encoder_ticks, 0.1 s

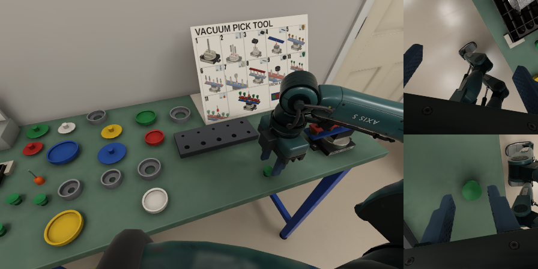R joints 46 69 -50 129 -102 98 -36, 338 -284 48, -1 -1 -100, -100 0 1, 41. L joints 89 107 -63 119 -77 112 -120, 252 479 217, 1 1 -100, 70 -71 0, 110. Torso joints 402. Base. Head -18 45. Camera 107 -25 452, 67 -22 -71, -31 -95 0
2573,2832,1481,3520,884,3167,1644,41,3058,3261,1331,3402,1172,3319,678,110,402,0,0,2048,1843,2561

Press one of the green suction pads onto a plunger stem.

2539,2829,1460,3510,841,3131,1637,41,3057,3261,1331,3402,1172,3319,678,110,402,0,0,2048,1844,2561
